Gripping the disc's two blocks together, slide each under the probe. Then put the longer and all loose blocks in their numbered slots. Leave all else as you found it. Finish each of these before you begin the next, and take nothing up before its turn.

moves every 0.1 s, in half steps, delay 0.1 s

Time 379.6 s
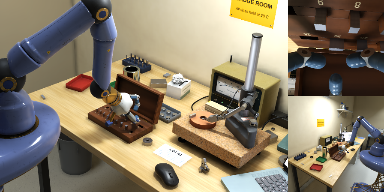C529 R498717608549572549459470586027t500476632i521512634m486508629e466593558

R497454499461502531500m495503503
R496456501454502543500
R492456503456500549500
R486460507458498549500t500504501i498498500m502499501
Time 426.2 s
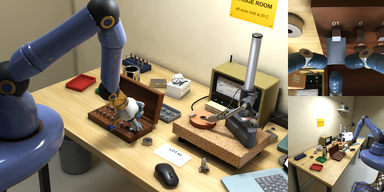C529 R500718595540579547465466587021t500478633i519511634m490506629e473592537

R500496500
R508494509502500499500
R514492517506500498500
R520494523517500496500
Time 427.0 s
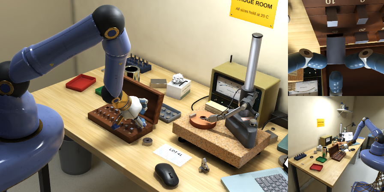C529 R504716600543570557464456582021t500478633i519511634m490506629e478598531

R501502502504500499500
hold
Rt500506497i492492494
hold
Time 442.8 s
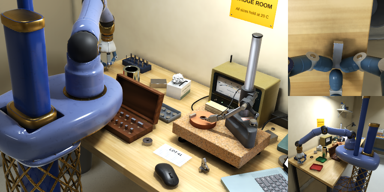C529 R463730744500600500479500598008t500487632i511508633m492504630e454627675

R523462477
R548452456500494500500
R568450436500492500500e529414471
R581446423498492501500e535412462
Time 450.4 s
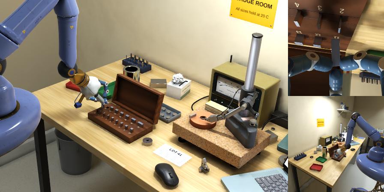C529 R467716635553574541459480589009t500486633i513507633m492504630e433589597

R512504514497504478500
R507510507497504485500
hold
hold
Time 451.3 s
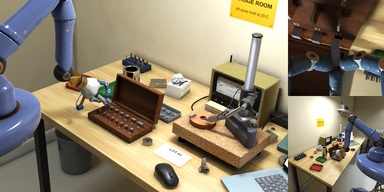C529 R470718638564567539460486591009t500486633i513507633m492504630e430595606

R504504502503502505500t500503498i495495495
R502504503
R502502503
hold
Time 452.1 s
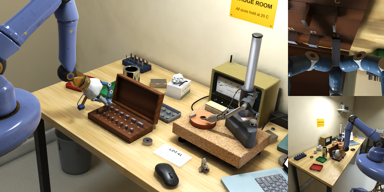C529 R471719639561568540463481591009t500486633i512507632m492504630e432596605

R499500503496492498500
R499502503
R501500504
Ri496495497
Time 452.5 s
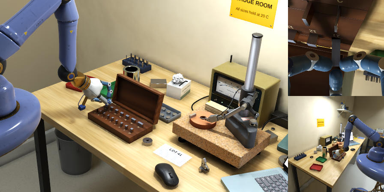C529 R471719639560569541459483590009t500486633i512507632m492504630e432596605

hold
hold
R503500498505500504500
R505502497511502509500
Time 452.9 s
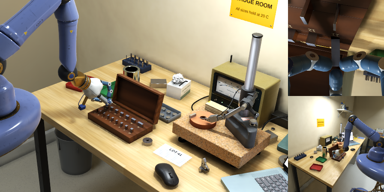C529 R471719640560569541459482590009t500486633i512507633m492504630e432596605

R504502495512502511500
R503502493514500510500
R501502494513500508500
R501502494509500506500
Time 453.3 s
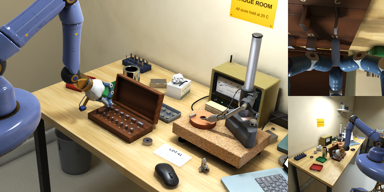C529 R472720639556569547462471588009t500486633i512507633m492504630e437596600

R498502497505498504500
hold
hold
hold
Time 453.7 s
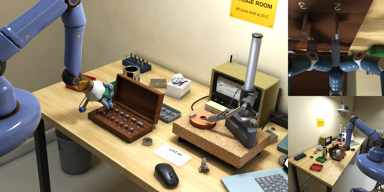C529 R471720638554569549462467587009t500486633i512507633m492504630e439597597

R501500497501502502500
R499500496503502505500
R499502496503502508500
R499502496502502506500
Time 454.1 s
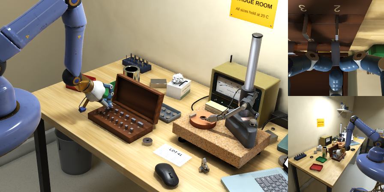C529 R471720638552569550464465587009t500486633i512507633m492504630e440597596

R499502496502500503500
R499504496502500503500i498496498
Rt500501499i499499499
Rt500499500i501500500
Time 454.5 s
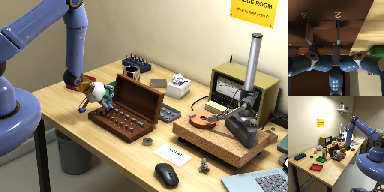C529 R471721637551570550466463586009t500486633i512507633m492504630e441597594

Rt500498500i501501500m499501500
Rt500497500i502501500m498501500
Rt500497500i503502500m497502500
Rt500497500m497502500
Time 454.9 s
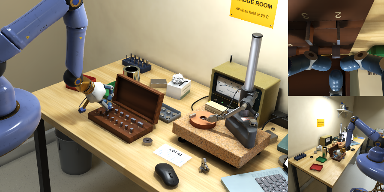C529 R471721637551570550466463586012t500484632i514508633m491505630e442597594

hold
Rt500498500
Rt500498501
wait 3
R495478496498500501500
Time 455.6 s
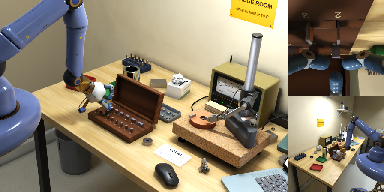C529 R471721637551570550466463586018t500481632i516509633m489507630e442597594

R493456493496500505500
R494448494484500515500t500501500m498501501
R499450498471500524500t500499500i502501500m495503502
R500452500461500535500t500493500i507504500m490506503
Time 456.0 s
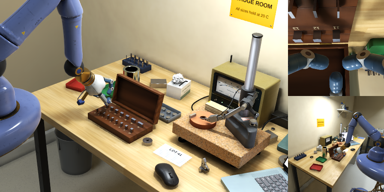C529 R470713635545578544468468589019t500481633i516509633m488507630e435588591

R497454499453500545500t500487500i512506500m486508502
R493454497452500551500t500486504i515508506m484509507
R492450491454500550500t500485511i516509513m486508512
R495436463463498539500t500483512i516509512m484509512
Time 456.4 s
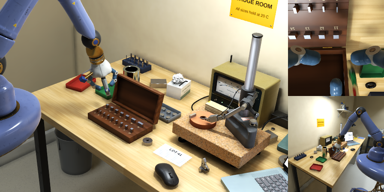C529 R468704634516597516475489596051t500466636i529517637m472516636e421578593

R496418433474498527500t500482508i515509507m484509508
R497408416486498514500t500484503i514509502m484509503
R499406412t500484501i515509501m484509501
R499412415t500482500i515509500m484509500
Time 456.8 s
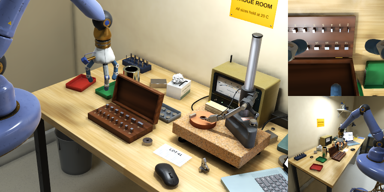C529 R466686619500600500475500597095t500444647i548528647m452528647e416572588

R497422423498498501500t500482500i516509500m484509500
R499442441t500483500i515509500m485509500
R501462461t500490500i510506499
R499482481t500493499
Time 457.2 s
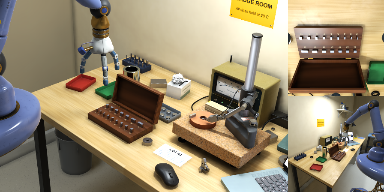C529 R466671605500600500474500597142t500421647i569540647m431540647e407563575

R500494493t500498500
hold
Rt500501500
hold
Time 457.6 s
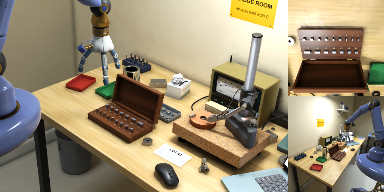C529 R466670603500600500474500597142t500418647i571541646m429541647e406563573

hold
hold
hold
hold
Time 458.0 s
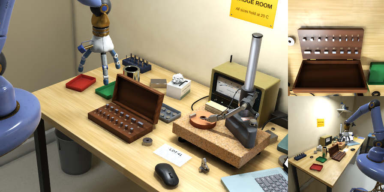C529 R466670603499600500474500597142t500418647i571541646m429541647e406563573

hold
hold
hold
hold
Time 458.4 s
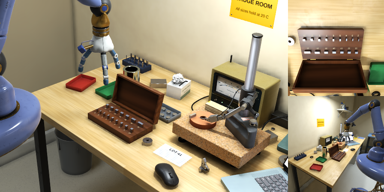C529 R466670603499600500474500597142t500418647i571541646m429541647e406563573

done
